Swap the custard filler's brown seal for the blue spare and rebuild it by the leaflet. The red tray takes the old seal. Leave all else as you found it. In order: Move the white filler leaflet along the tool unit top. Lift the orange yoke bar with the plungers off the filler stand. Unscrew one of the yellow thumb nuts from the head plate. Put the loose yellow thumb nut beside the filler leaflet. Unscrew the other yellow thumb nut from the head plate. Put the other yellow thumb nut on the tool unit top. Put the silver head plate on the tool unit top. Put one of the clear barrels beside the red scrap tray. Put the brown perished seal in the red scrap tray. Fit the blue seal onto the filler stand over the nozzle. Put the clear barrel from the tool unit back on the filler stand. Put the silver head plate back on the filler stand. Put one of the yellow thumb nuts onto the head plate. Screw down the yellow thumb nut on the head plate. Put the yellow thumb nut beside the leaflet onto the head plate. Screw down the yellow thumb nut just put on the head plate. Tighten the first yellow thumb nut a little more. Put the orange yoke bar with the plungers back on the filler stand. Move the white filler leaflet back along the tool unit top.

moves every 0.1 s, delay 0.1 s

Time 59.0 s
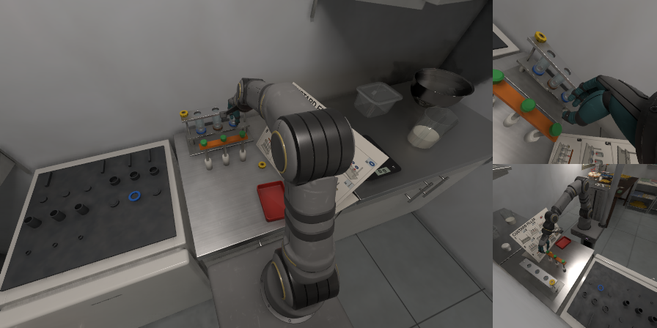C551 R488621402497600508464491593018t513524605i520555605m505553605e520553304 E481552

R446499527503492502500t500505500i500495500m500495500
R446499527502494502500i500495500m500495500
R446499527503495501500t500505500i500495500m500495500
R449500526503495501500t500505500i500495500m500495500
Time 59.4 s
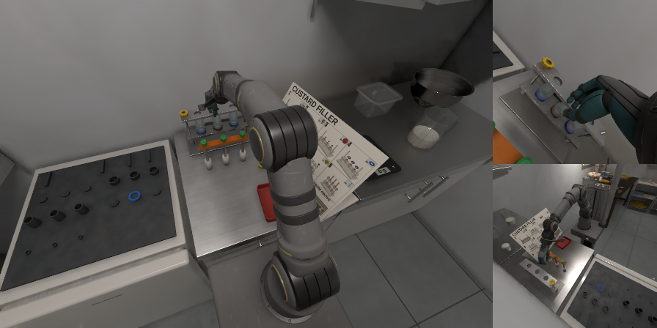C551 R470621411495599510456489589008t513528605i520550605m505548605e514559313 E481552

R453500523503496501500t500505500i500495500m500495500
R464503518502497502500t500505500i500495500
R475505513i500497500m500499500
R487504507501499501500t500505498i499497499m500497499
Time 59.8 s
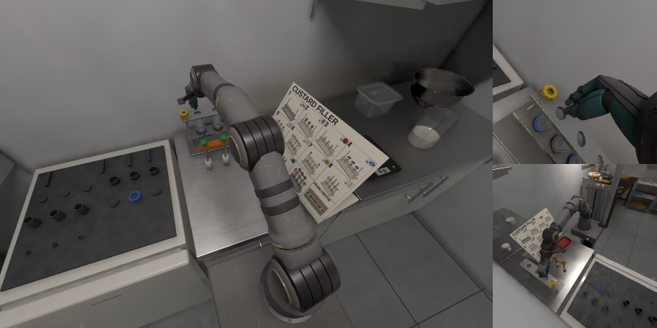C551 R452621420493599512451486586000t513534605i520544606m505543605e504574323 E481552

Rt501510496i499494498m500495497
R500500501t501514494i498493497m499493496
hold
hold
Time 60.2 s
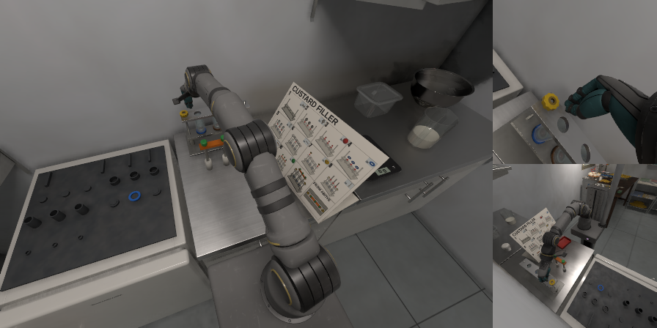C551 R450622421493599513451485586000t513537604i520542605m505541604e504576324 E481552

hold
R502505500
R503511500
R503513499
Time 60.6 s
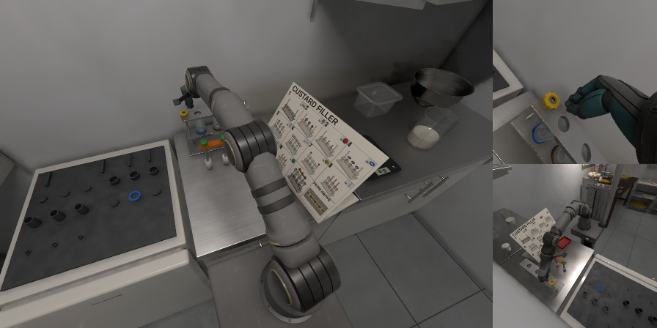C551 R450624421493599513451485586000t513537603i519542605m504541604e504576324 E481552

R501511500
R496506502
R491504504
R483501503
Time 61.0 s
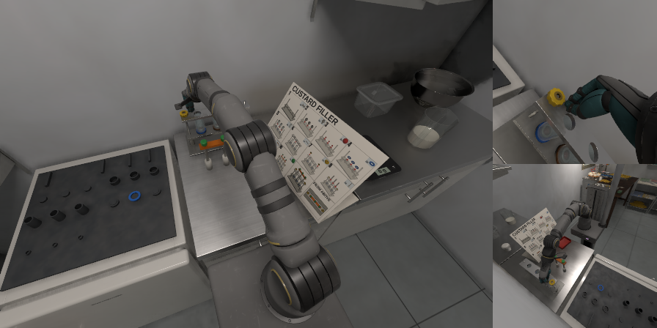C551 R449627421493599513451485586000t513537603i519542605m504541604e503576324 E481552

R477500501
R475499495
R476499489m500494498
R479499480m500494497
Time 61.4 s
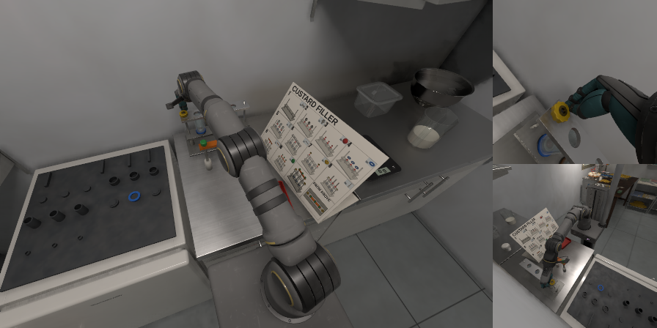C551 R442627421493599513451485586000t511540602i519542605m504542605e499582326 E481552

R487500474
R503501474m500493496
R516500479t502506498i499494498m500493497
R524499489t502508497
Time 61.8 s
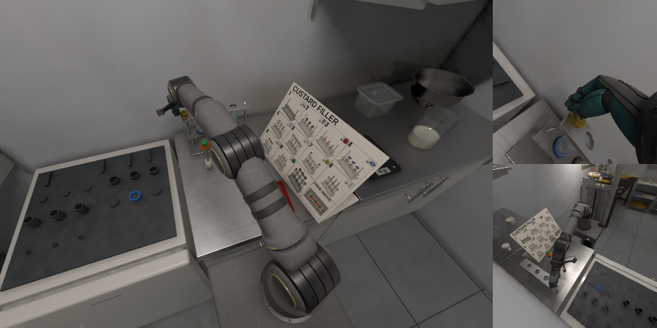C551 R439627413492599513450485585000t512540603i520542605m505544606e499573319 E481552

R529499502m500492496
R532499514i498494497
R530500522t501510496
R514503527
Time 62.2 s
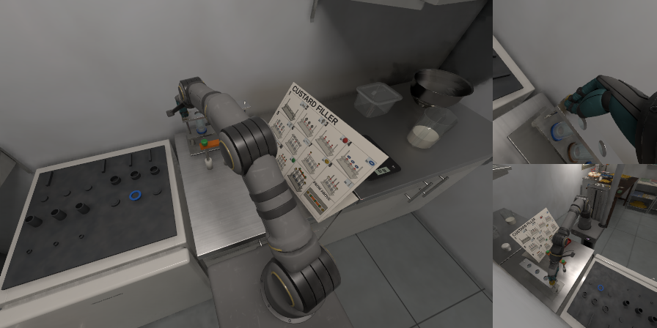C551 R446626414492599513450485585000t513539603i520540604m505539604e502570319 E481552

R501502530
R486501523i499499500
R475501512
R473500499
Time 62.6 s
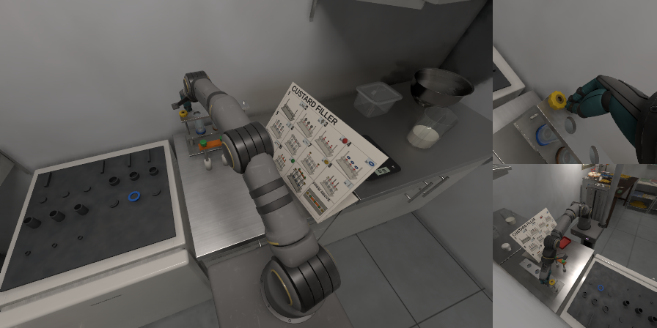C551 R445627422493599512451486586000t513540603i520541605m505540605e501580325 E481552

R476500491m499494497
R479501482m499494497
R485501475
R500501474
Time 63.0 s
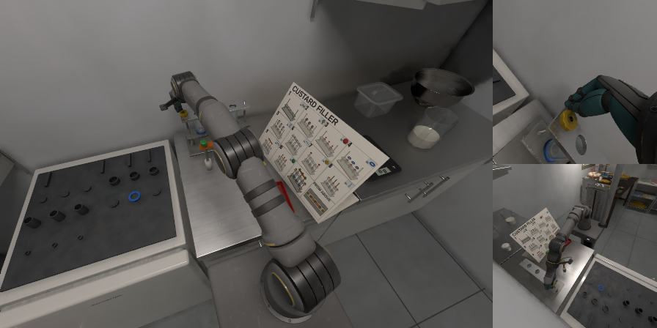C551 R438627417493599513451485586000t513541603i520542605m505542605e497580323 E481552

R514499477
R523499488m500492496
R529499500m500493496
R531499512
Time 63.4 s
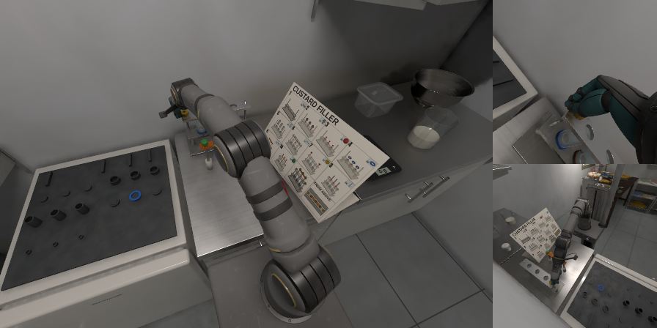C551 R441627411492599513450485585000t513541603i520542605m506541605e500571319 E481552

R529499520t501507497m499496498
R517502528m499497498
R504502530t502510496m499494497
R488501524t502509496m499496497
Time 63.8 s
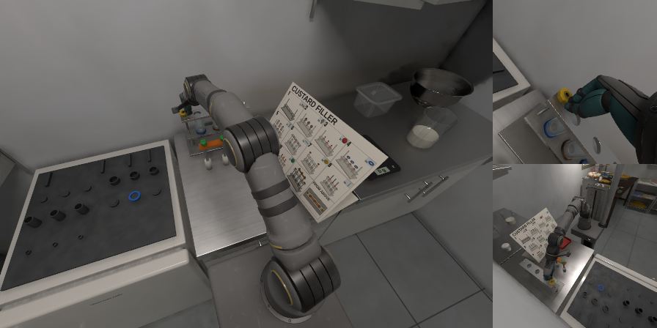C551 R449626417493599513451485586000t512539603i518536603m505540605e503571321 E481552

R477501514t502510496
R473500502t502509497
R475500492t502509496i499496498m500494497
R478499483
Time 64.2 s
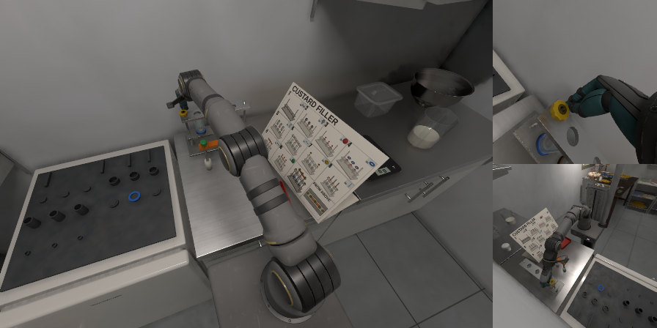C551 R441626421493599513451485586000t512542602i520541605m505541605e499583325 E481552

R484500476m500494497
R498500474
R511499477m498493497
R522499486m498494497
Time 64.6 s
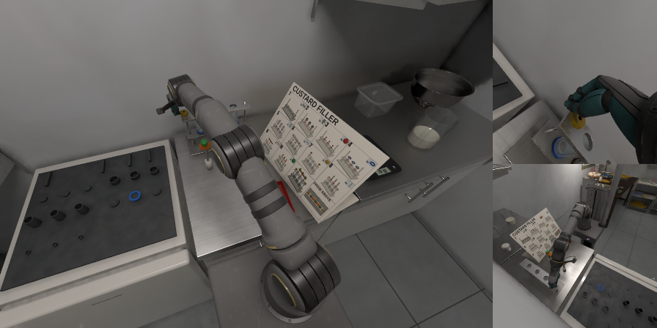C551 R439626413492599513451485586000t513541602i520541605m506542605e499574320 E481552

R527499497
R531499510
R530500519
R518502526
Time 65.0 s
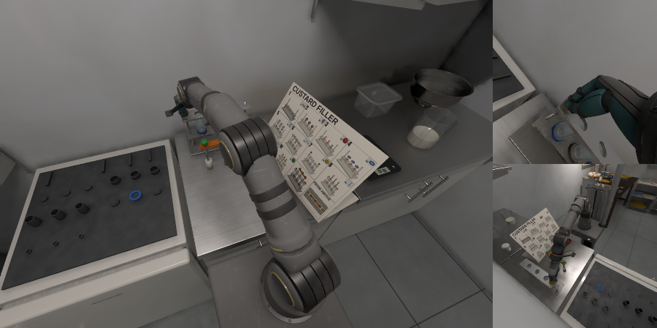C551 R447626414492599513451485586000t512540603i519538604m504539604e503570320 E481552

R505501528t502507497
R490501525t502509497
R479501517
R473500504
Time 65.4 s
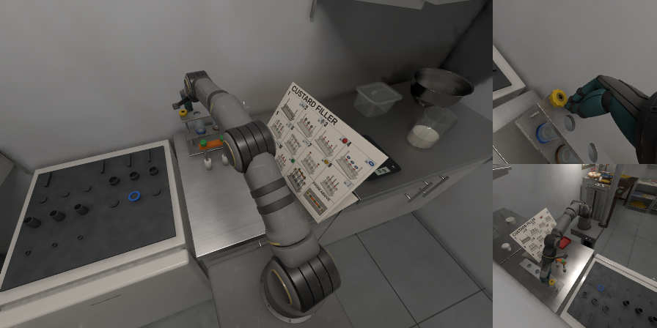C551 R447626421493599513451486586000t512541603i519538604m504539604e503576324 E481552

R473500493m500495497
R477499484
R483500477t502505497m500495497
R495500475t501505497m500494497
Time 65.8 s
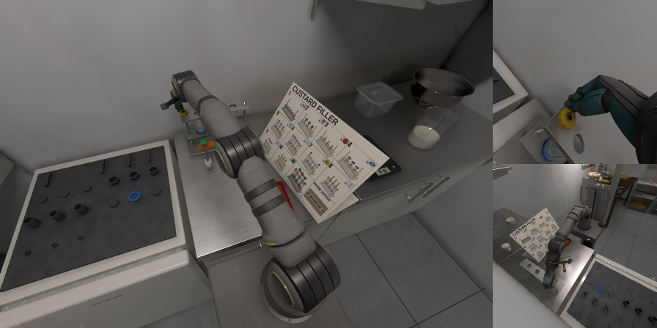C551 R438626418493599513451485586000t513543602i520541605m504542605e498580323 E481552

R508500475
R521499484
R529499495e512480491
R532499508m501494497
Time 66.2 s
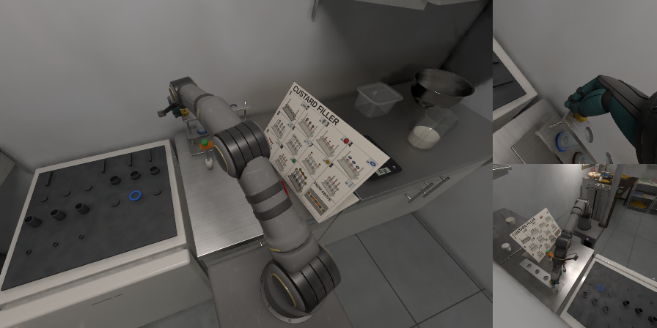C551 R441625411492599513450484585000t513542602i520540604m504538603e501570319 E481552

R532502518
R517503523
R508501527t501508497m500496498
R503501522m500497498
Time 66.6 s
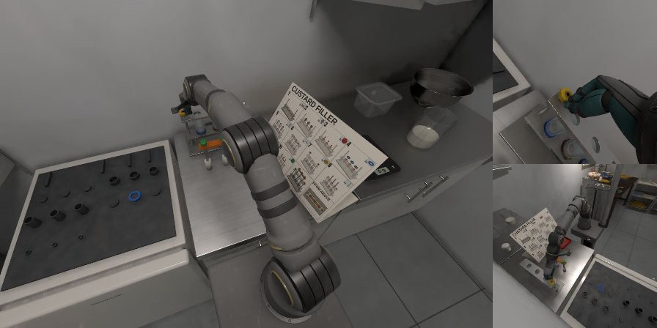C551 R449625418493599513451485586000t514541602i520538604m505538604e503572322 E481552

R501499513t500507497i499498499
R503493505t499499499i500502500m500504500
R503488502t498483502i501513502m500516502
R498491499499503500500t498472502i501521501m501523502
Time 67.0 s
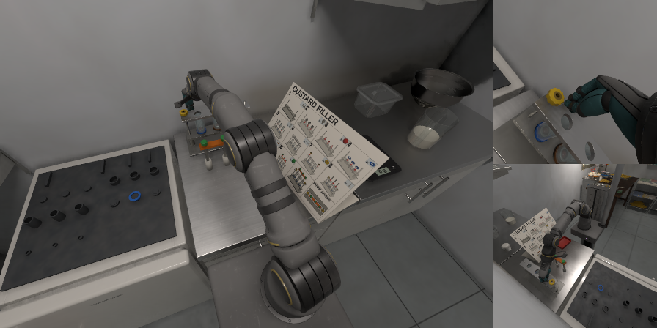C551 R450624421493599513451485586000t514541602i521544605m505542603e504575324 E481552

R492496496498506499500t499471503i499521500
R487499493497510498500i499515499m499515500
R484499492496511498500t500492500
R485499493496511498500i499503500m499504500
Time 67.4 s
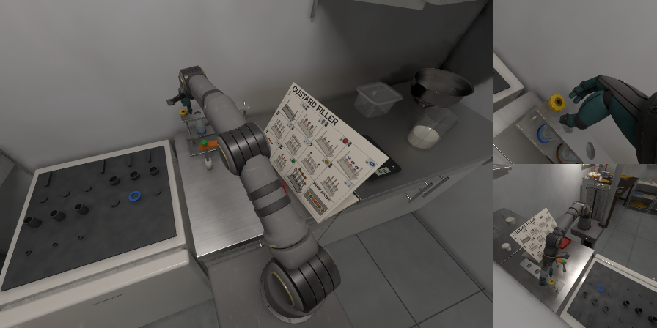C551 R447623419495599510458489590037t513514605i521564605m506563605e500576323 E481552

R488500494497508499500
R493500496499505499500
R498499498
hold
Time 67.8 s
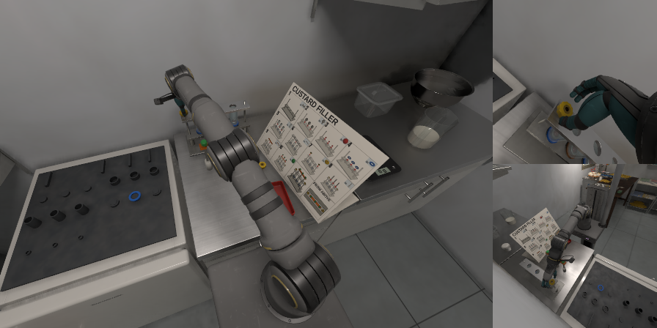C551 R443623417497600508467492594041t513512604i520566605m505566605e495580322 E481552

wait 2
R501505501
R502511501t500504500i500497500m500497500
R502510501t500506500i500495500m500495500
Ri500495500m500495500
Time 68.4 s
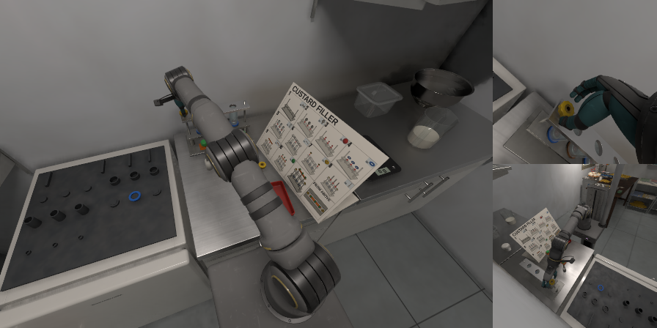C551 R443625417498600508467492594038t513514604i520565605m505565605e495580322 E481552

R501500500t500505500i500495500m500495500
Rt500499500i500495500m500495500
Rt500499500i500495500m500495500
Ri500494500m500495500
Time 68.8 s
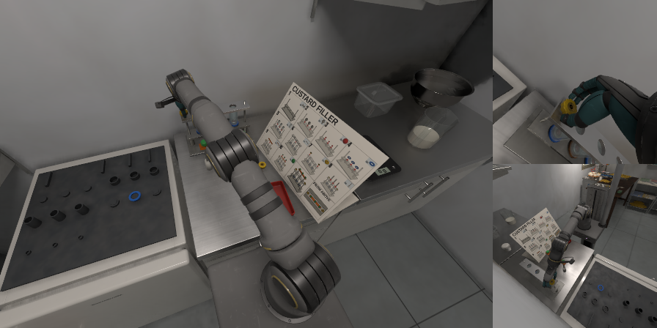C551 R443626417498600508467492594029t513517605i520559605m505558605e495580322 E481552

Ri500494500m500494500
R501500500t500502500i500499500m500499500
Rt500507499i500498499m500498499
R501500499499499500500t501511498i499497498m500497497
R501500500499493500500m500496498
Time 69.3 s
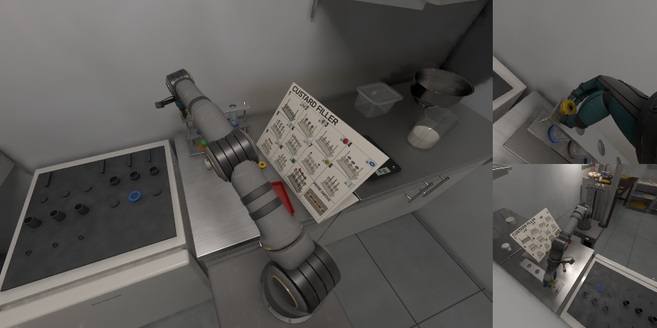C551 R443626417498600508467492594027t513516605i520556606m505556606e495580322 E481552

R501500500500487500500i499494499m500494498
R501499500500483501500
R501499500500482501500
R501499501500481500500
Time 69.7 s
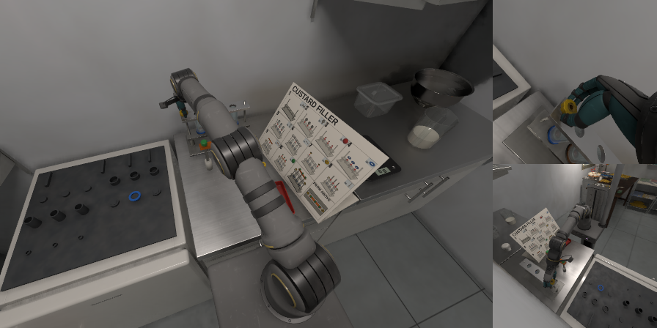C551 R443626417496600507452492587025t513518604i520556606m505556605e499580324 E481552

R501499500500482500500
R501499500500488500500
R501498500500494501500
R501494500
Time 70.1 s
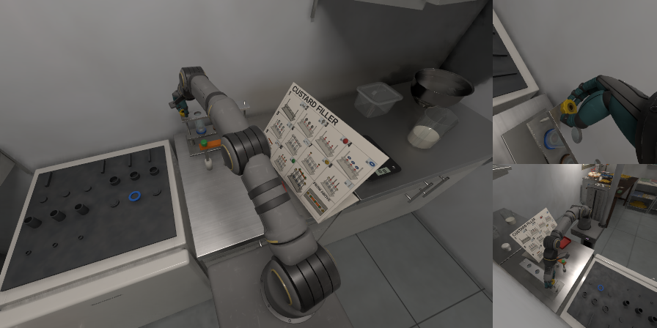C551 R443626417495600506436492577025t513518604i520555606m505556605e502582327 E481552

R501490500
R501488500
R501490500
R501493500
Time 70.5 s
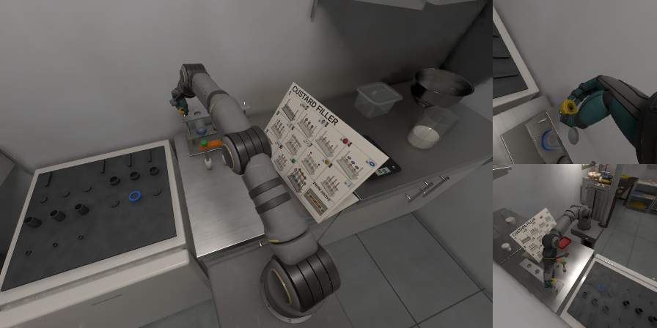C551 R443623417495600506436492576025t513517604i520555606m505555605e502582327 E481552

hold
hold
hold
R502493495
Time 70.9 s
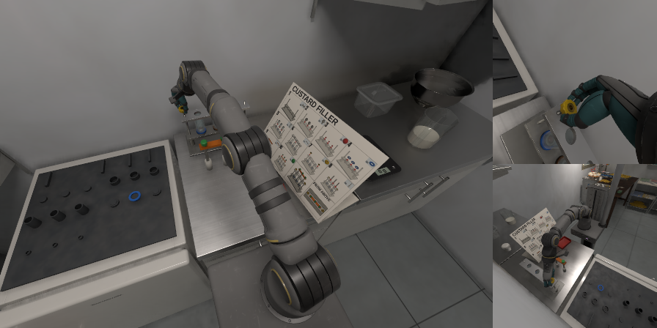C551 R443622417495600506436492576025t513517604i520555606m505555605e502582327 E481552

R503489488
R505496474500501500500
R507510461499502501500
R508522451
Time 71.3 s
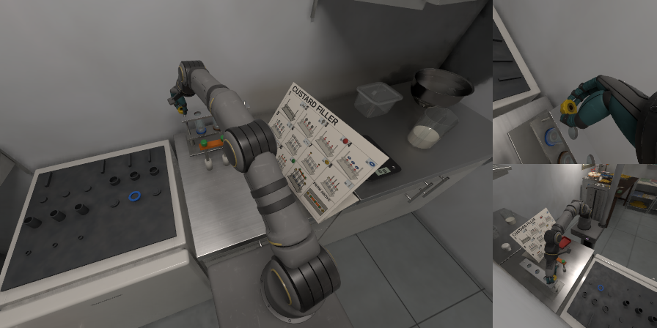C551 R444621409494600506437492577025t513517604i520555606m505555605e505570320 E481552

R509526446499502501500
R509529444
R509529444499502500500
R509530445498502500500
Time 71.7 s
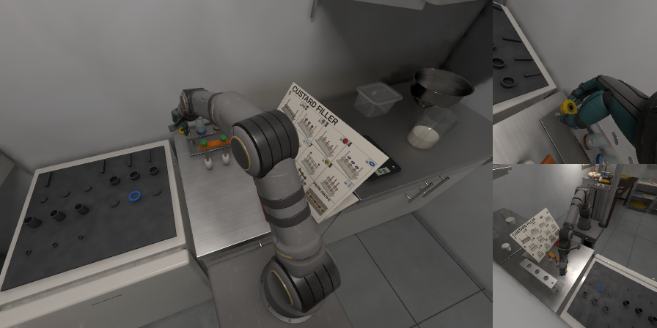C551 R447631390493600506439491578025t513517604i520555606m505555605e509557308 E481552

R508531446
R507536452498501501500
R506542459499501501500
R505549473
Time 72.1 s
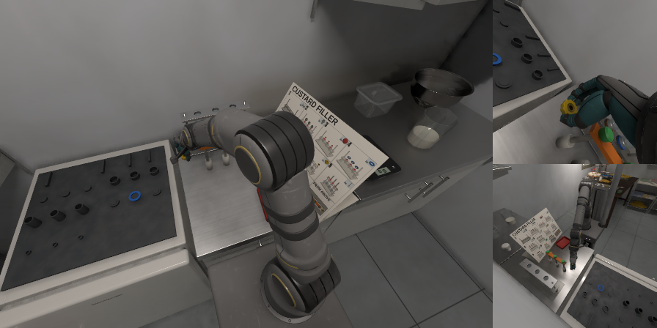C551 R449644372491600505440491580025t513517604i520555606m505555605e510553301 E481552

R503553485
R501549495t499509499i500496499m500496499
R501541499499500500500
R500532500
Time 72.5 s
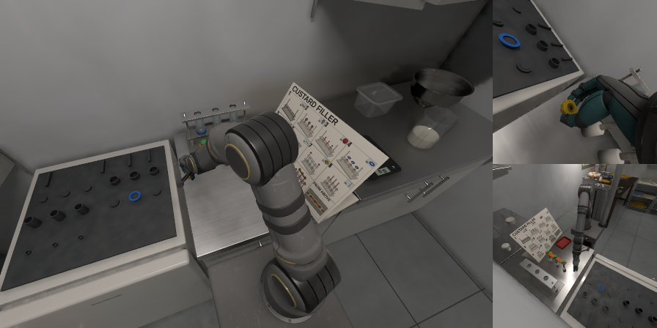C551 R449660368492600505440491580025t513517605i520555606m506556605e507557305 E481552

R501525501t500508499i499497499m500496499
R501515501t501503500i500499500m500498500
Rt501499500i500501500m500501500
R500501500i500501500
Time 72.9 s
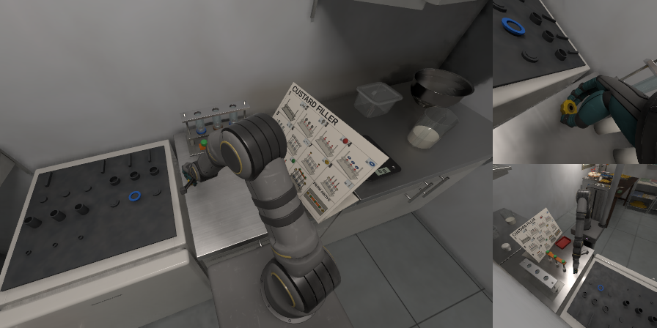C551 R449668368492600504440492580026t512517605i520555606m506556606e504562311 E481552

Rt500498500i500502500m500502500
Rt500498500i500503500m500502500
Rt500495500i500506500m500506500
Rt500494500i500509500m500509500
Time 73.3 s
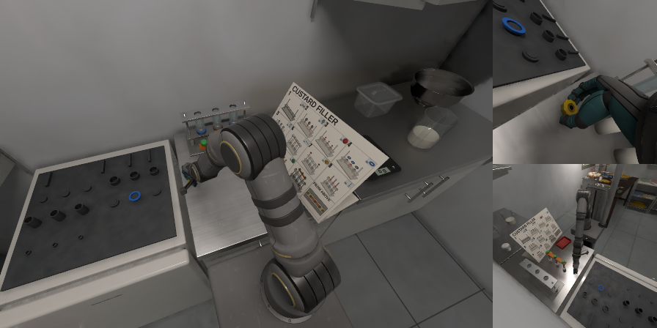C551 R449669368492600504440492580033t512514605i521559606m506559606e504562311 E481552

Rt500497500
Rt500500499
Rm500501499
hold
Rt500501500
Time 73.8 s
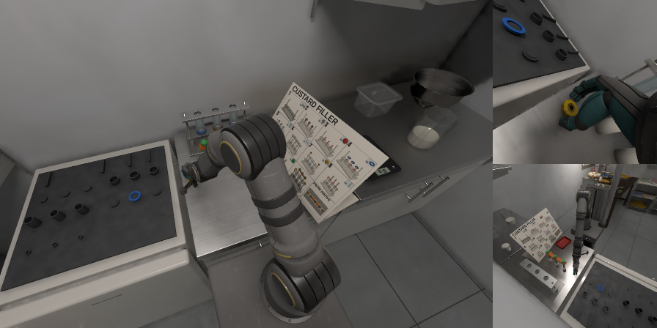C551 R449669368492600504440492580041t513512604i521566606m506566605e504562311 E481552

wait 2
R501488500
R501475500
R501459501
R501450501500499500500
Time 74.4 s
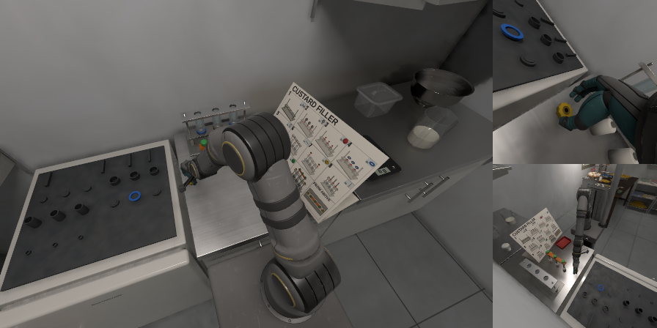C551 R449661367491600504440491580041t513513604i521566606m506566605e506558307 E481552

R501442501
R501438501500499500500
R502436504
R505438511t500497500i499503499m500503500
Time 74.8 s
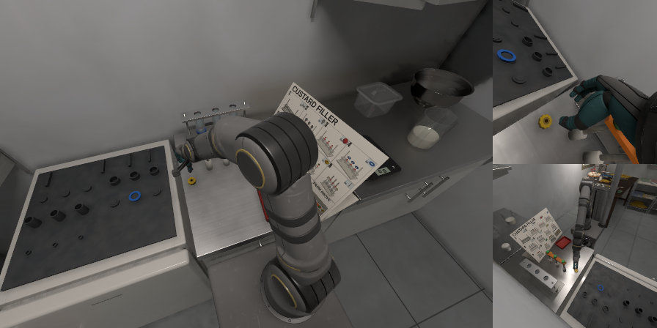C551 R450639368491600505439491579041t513513604i521566606m506566605e513551296 E481552

R510448526499502498500t500492500i499508499m500508500
R515460541499504498500t500486500i500513500m500513500
R519478554498506497500t500486500i500514500m500514500
R521491560498508498500i500509500
